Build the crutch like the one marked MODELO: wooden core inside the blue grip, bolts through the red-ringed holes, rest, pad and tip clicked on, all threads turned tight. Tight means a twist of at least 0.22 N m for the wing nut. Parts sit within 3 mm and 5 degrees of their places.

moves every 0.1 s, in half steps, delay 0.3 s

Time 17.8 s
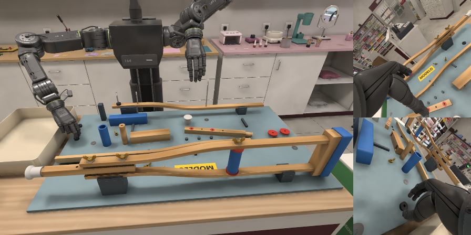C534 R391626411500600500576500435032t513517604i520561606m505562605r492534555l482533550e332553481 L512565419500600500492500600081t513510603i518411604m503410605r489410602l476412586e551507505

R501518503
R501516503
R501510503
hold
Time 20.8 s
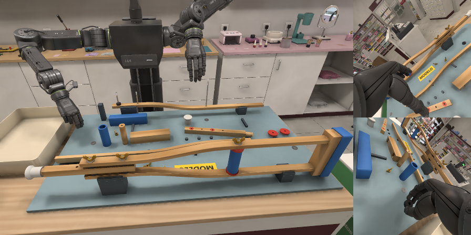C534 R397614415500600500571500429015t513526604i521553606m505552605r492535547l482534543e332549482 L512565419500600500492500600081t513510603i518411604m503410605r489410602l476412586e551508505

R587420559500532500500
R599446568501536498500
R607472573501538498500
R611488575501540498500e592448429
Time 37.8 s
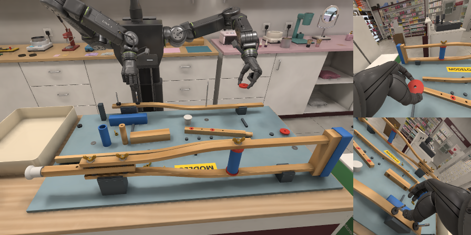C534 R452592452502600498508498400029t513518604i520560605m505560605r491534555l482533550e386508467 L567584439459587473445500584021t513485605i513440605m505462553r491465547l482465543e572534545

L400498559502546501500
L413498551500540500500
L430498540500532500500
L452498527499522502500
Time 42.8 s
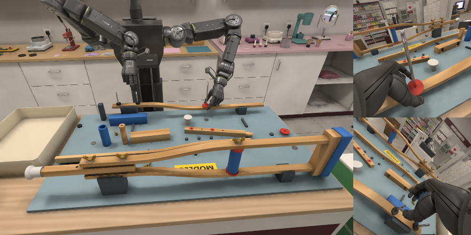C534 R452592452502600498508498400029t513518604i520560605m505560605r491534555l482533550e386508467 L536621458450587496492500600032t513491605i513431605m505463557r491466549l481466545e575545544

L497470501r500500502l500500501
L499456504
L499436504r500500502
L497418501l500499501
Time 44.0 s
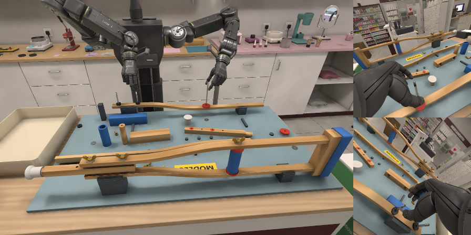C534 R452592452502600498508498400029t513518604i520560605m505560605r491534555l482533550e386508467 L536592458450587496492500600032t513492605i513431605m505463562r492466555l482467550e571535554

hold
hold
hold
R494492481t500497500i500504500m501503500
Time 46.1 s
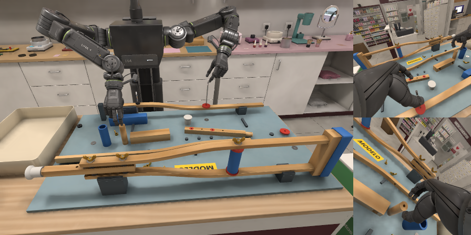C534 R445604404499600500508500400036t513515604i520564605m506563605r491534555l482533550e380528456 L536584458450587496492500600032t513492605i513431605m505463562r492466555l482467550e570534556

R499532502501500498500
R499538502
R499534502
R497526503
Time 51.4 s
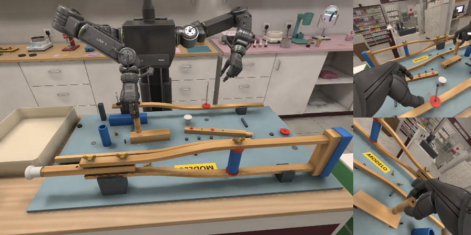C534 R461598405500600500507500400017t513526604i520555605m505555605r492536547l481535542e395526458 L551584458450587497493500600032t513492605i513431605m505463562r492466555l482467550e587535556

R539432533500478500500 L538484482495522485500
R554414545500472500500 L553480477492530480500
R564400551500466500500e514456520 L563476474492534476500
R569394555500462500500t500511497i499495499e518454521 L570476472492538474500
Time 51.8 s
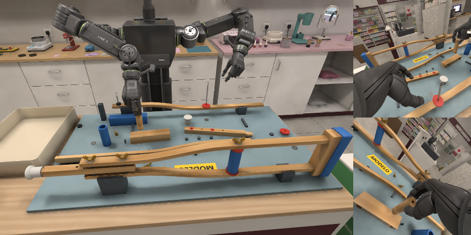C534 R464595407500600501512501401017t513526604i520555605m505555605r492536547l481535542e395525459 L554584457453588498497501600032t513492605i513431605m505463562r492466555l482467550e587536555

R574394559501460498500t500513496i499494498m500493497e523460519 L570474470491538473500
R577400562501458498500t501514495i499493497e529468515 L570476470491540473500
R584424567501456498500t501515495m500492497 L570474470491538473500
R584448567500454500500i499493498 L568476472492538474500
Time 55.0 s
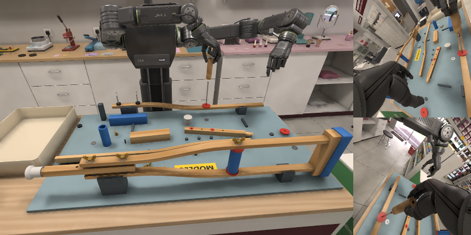C534 R535565458499600501598501482017t513526604i519554605m505555605r492536547l481535542e437526462 L595572440500600500565500576032t513492605i513431605m505463562r492466555l482467550e591546525

R497512503
R497514501
R497524501
R497536503e503510497
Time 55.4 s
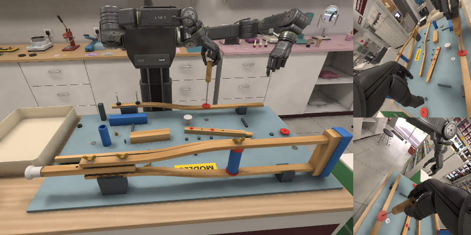C534 R535569459499600499598501482017t513526604i519554605m505555605r492536547l481535542e437526461 L595572440500600500565500576032t513492605i513431605m505463562r492466555l482467550e591546525

R497554503e503524492
R497568503e504546484
R497580503e504576476
R497584503e504578478
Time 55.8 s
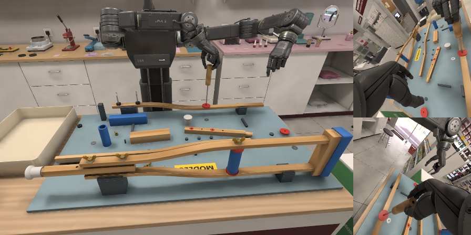C534 R535573459499600499598501482017t513526604i519554605m505555605r492536547l481535542e437528461 L595572440500600500565500576032t513492605i513431605m505463562r492466555l482467550e591546525

R497584501e502582482
R497578501e505574487
R497564503e503564491
R497548503e502550494
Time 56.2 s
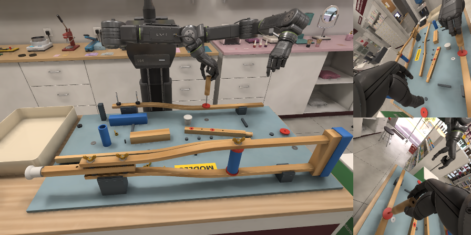C534 R535587459499600499598501482017t513526604i519554605m505555605r492536547l481535542e437537457 L595572440500600500565500576032t513492605i513431605m505463562r492466555l482467550e591546525

R497534503e503540497
R497522501e501532498
R497512501
hold
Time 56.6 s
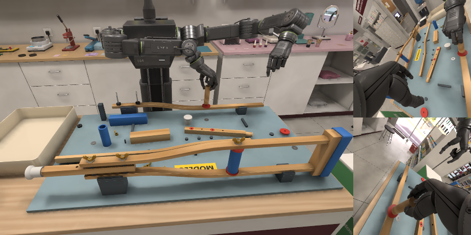C534 R535598459499600499598501482017t513526604i519554605m505555605r492536547l481535542e437548455 L595572440500600500565500576032t513492605i513431605m505463562r492466555l482467550e591546525

hold
hold
Rt500505499i500498500m500497499
Rt500501500i500500501m500499500
Rt500499500i500501500m500501500
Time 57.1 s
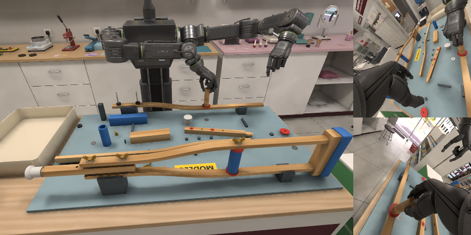C534 R535600459499600499598501482017t513526604i519554605m505555605r492536547l481535542e437552455 L595572440500600500565500576032t513492605i513431605m505463562r492466555l482467550e591546525

Rt500499500i500502500m500502500
Rt500498500i500502500m500503500
Rt500497500i500503500m500503500
Rt500496500i500503500m500503500
Rt500496500i500503500m500503500r500500502l500499501
Rt500497500r500498505l501498504
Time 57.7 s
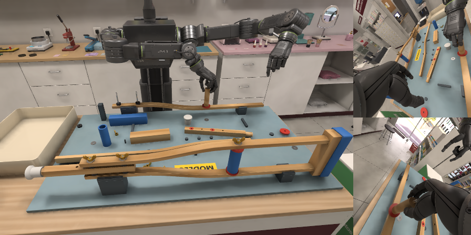C534 R535600458499600499598501482022t513523604i519557605m505558605r492536547l481535542e437552455 L595572440500600500565500576032t513492605i513431605m505463562r492466555l482467550e591546525

Rt500497500i500502500r500499503l501497504
R497494503r500498505l501499505
R497488503r500499504
R497478503r500499504
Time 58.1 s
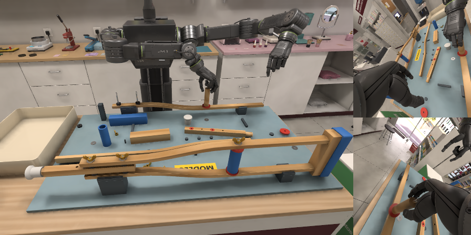C534 R535600459499600499598501482029t513519604i519560605m505561605r492535550l482534545e437552455 L595572440500600500565500576032t513492605i513431605m505463562r492466555l482467550e591546525

R499468504l500500502
R499452502
R499438502
R497432501
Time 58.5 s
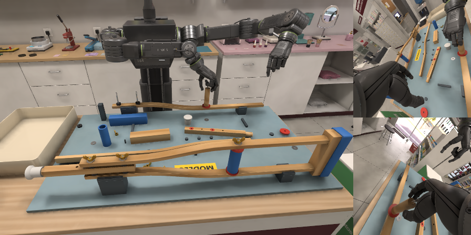C534 R534598459499600499598501482032t512517604i520561605m505561605r492534555l482533549e437551455 L595572440500600500565500576032t513492605i513431605m505463562r492466555l482467550e591546525

R497440503
R497456503
R497474503
hold
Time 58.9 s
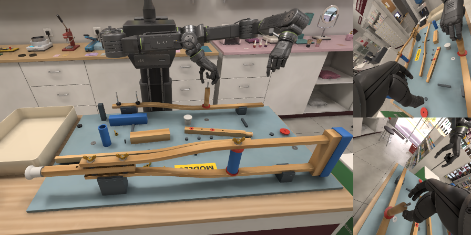C534 R535588459499600499598501482032t512517604i520561605m505561605r492534555l482533550e437547455 L595572440500600500565500576032t513492605i513431605m505463562r492466555l482467550e591546525

hold
hold
R477500492500506500500t500497500i500504500m500504500
R454500479500514500500t500493500i500507500m500507500
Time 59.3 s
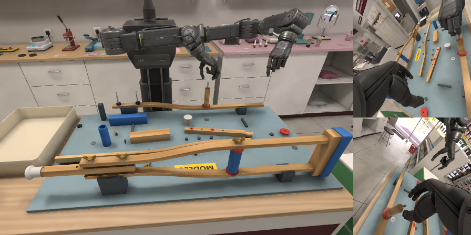C534 R535584459499600499598501482032t512517604i520561605m505561605r492534555l482533550e437545456 L595572440500600500565500576032t513492605i513431605m505463562r492466555l482467550e591546525

R424498462500526500500e432486482
R403498452500534500500e413484481
R386498444500540500500e400484483
R379500441500542500500e394492487
R376498438500542500500e389490494
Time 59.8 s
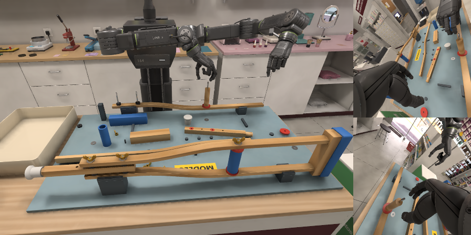C534 R529584456499600499597501475043t512512604i520567605m505567605r492534555l482533550e431544454 L595572440500600500565500576032t513492605i513431605m505463562r492466555l482467550e591546525

R374500437500542500500
R374498437502544501500
R374498437502544501500
R373498434502544501500
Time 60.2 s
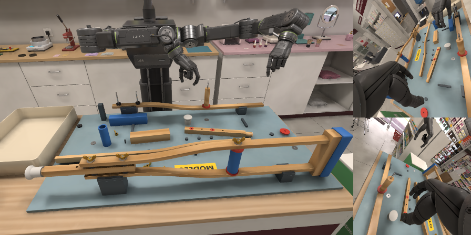C534 R509584446500600499588500453045t512510604i520568605m505568605r492534555l482533550e413542452 L595572440500600500565500576032t513492605i513431605m505463562r492466555l482467550e591546525

R372500436500544500500e409496522
R372500436499544502500
R374502437499544502500
R374508437502544501500
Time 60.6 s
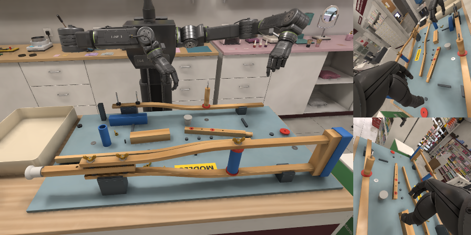C534 R488584435500600500574500432045t512510604i520568605m505568605r492534555l482533550e395542453 L595572440500600500565500576032t513492605i513431605m505463562r492466555l482467550e591546525

R376520436502542501500
R380536439500542500500
R385550441499540502500e443526528
R388560444499540502500e447530528
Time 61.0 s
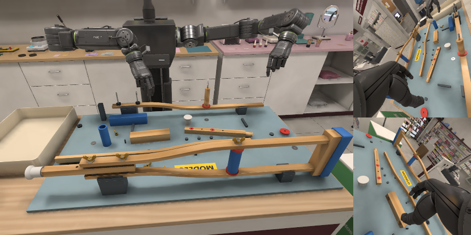C534 R467584424500600500554500416045t512510604i520568605m505568605r492534555l482533550e379542459 L595572440500600500565500576032t513492605i513431605m505463562r492466555l482467550e591546525

R390564445499538502500e457530525
R395564449500536500500e461528524
R404560454500532500500e466528522
R422548463500526500500
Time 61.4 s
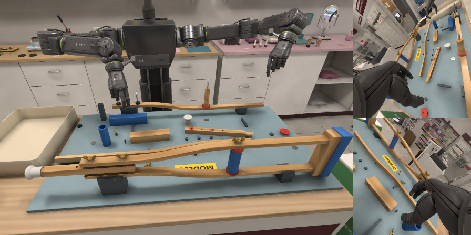C534 R447592413500600501532501405045t512510604i520568605m505568605r492534555l482533550e368547464 L595572440500600500565500576032t513492605i513431605m505463562r492466555l482467550e591546525

R442536472500520500500
R466520483
hold
R494500500497502501500
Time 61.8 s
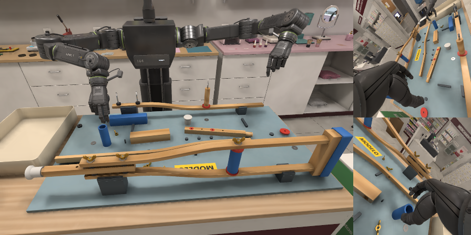C534 R431602405501600501513501401045t512510604i520568605m505568605r492534555l482533550e362552468 L595572440500600500565500576032t513492605i513431605m505463562r492466555l482467550e591546525

hold
hold
hold
R499516502
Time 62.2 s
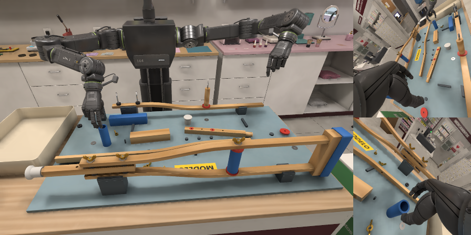C534 R427605403501600501508501400045t512510604i520568605m505568605r492534555l482533550e361553469 L595572440500600500565500576032t513492605i513431605m505463562r492466555l482467550e591546525

R499530502
R499538504
R499532504
R499526504
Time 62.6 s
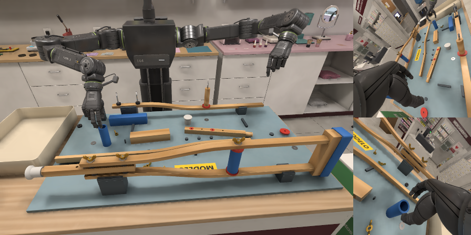C534 R427605403500600500508500400045t512510604i520568605m505568605r492534555l482533550e361553469 L595572440500600500565500576032t513492605i513431605m505463562r492466555l482467550e591546525

R499522504
R497514501
R497506501
hold
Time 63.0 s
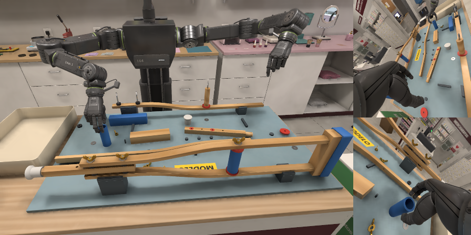C534 R427611403500600500508500400045t512510604i520568605m505568605r492534555l482533550e361556468 L595572440500600500565500576032t513492605i513431605m505463562r492466555l482467550e591546525

Rt500503500i500497500m500498500
Rt500509500i500492500m500492500
Rt500506500i500494500m500494500
Rt500506500i500498500m500498500r500500499
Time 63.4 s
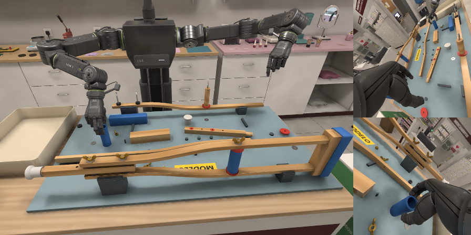C534 R427613403500600500508500400045t512510604i520568605m505568605r492534555l482533550e362557468 L595572440500600500565500576032t513492605i513431605m505463562r492466555l482467550e591546525

Rt500500501i500499500m500499500r499500500
Rt500503500i500496500m500496500
Rt500504500
Ri500495500m500495500
Rt501507499i500498500m500499500r501500500
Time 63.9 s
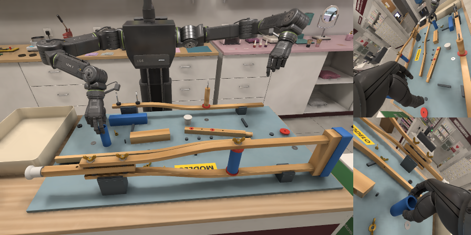C534 R427613403500600500508500400032t513518604i520562605m505563605r492534555l482533550e362557468 L595572440500600500565500576032t513492605i513431605m505463562r492466555l482467550e591546525

Rt501514497i500495499m500496498r501500498l500500498
Rt502520495i499493498m500493497l501500498
Rt501518495i499492498r500500497
Rt502518495i499490497m500490497l501500498
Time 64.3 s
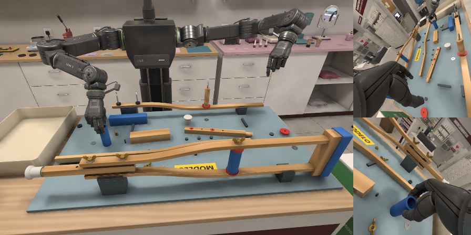C534 R427613403500600500508500400029t512518605i520559606m505560606r491534555l482533550e362557468 L595572440500600500565500576032t513492605i513431605m505463562r492466555l482467550e591546525

Rr500500498
Rr500500498l500500498
hold
Rt501513497i499493499m500493498r500500498l500500498
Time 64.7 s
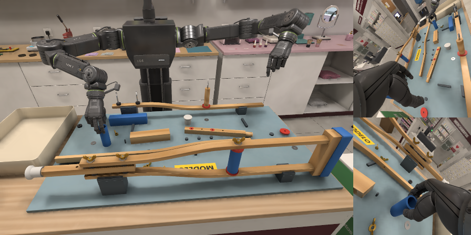C534 R427613403500600500508500400027t513520604i520560605m505560605r492534553l483533548e362557468 L595572440500600500565500576032t513492605i513431605m505463562r492466555l482467550e591546525

R499488502r500500498
R499470502r500500498l500500498
R502450505l500501498e503474499
R509436510500496500500
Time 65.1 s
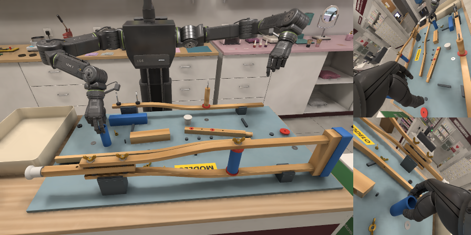C534 R427613403500600500508500400027t513520605i520559605m506560605r492533550l482533545e362557468 L595572440500600500565500576032t513492605i513431605m505463562r492466555l482467550e591546525

R525426518500490500500r499501499
R547418528500482500500
R565410537500478500500
R576404543500474500500
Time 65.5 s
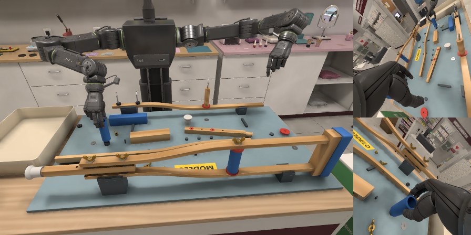C534 R428605404500600500509500400028t513520605i520559605m506560605r492533549l482534543e361554468 L595572440500600500565500576032t513492605i513431605m505463562r492466555l482467550e591546525

R580400544501472498500r500501499l500501500e536446483
R581398547501470498500t502515496i498492498e541428487
R581398547500470500500t502517496i498491498m499492498r500501499e544422490
R583400547500470500500t502519495i499490498m499491497r500501499e549416494
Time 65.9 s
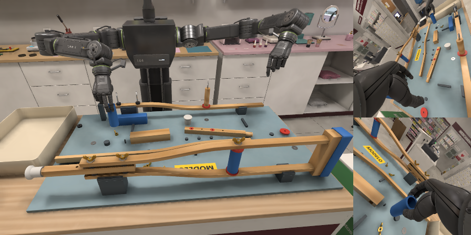C534 R439590409500600500522500402028t513520605i520559605m506560605r491534548l482534543e364548466 L595572440500600500565500576032t513492605i513431605m505463562r492466555l482467550e591546525

R588412549500468500500e556428493
R599430555501464498500t501516496i499492498m500492498r500501500e562446487
R608454561501460498500t501514497m500493498e569466480
R615474563501458498500
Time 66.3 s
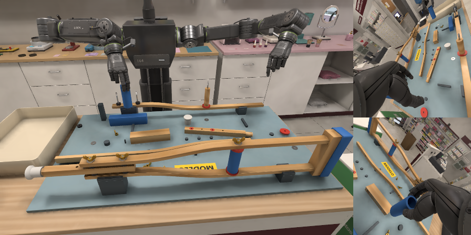C534 R453573417500600500539500408027t513520605i520559605m505560605r491535547l482535543e371535465 L595572440500600500565500576032t513492605i513431605m505463562r492466555l482467550e591546525

R617488564500458500500t501516496
R618496567500458500500t501518495i499491498m500492497
R620498567501458498500t501519495m500491497
R620500567501456498500e592500480
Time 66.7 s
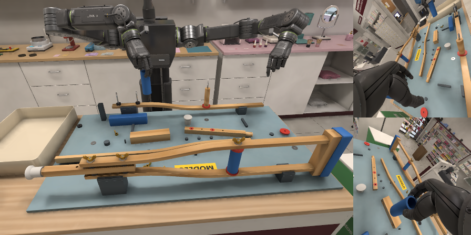C534 R472565426500600500559500419027t513519605i520559605m505559605r492536547l482535543e382527462 L595572440500600500565500576032t513492605i513431605m505463562r492466555l482467550e591546525

R618500567501456498500
R618500567501458498500
R618500567501458498500
R618500567501458498500
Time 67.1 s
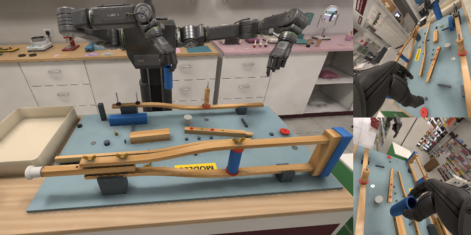C534 R493565437499600500577501436027t513520605i520559605m505559605r492536547l482535543e398527458 L595572440500600500565500576032t513492605i513431605m505463562r492466555l482467550e591546525

R619500565499458497500e611514506
R615500563499458497500e611504517
R604500559499462497500e604496525
R588502551499468497500e587502525
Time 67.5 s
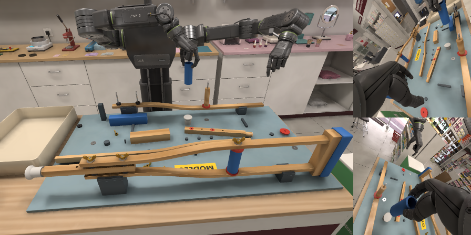C534 R514565448499600501591501458027t513520605i520559605m505559605r492536547l482535543e415528456 L595572440500600500565500576032t513492605i513431605m505463562r492466555l482467550e591546525

R562512535499478497500
R532526518501488498500
R510538508
R499544502t502514497i499493499m500494498
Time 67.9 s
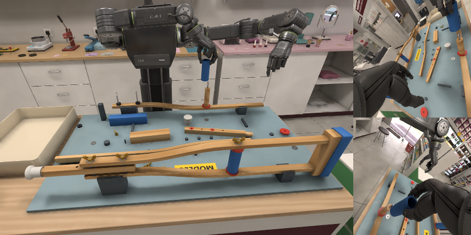C534 R532566457499600500598501478027t513520605i520559605m505559605r492536547l482535543e433528459 L595572440500600500565500576032t513492605i513431605m505463562r492466555l482467550e591546525

R497536501
R497522501i499493498
R497508503t501514497
hold
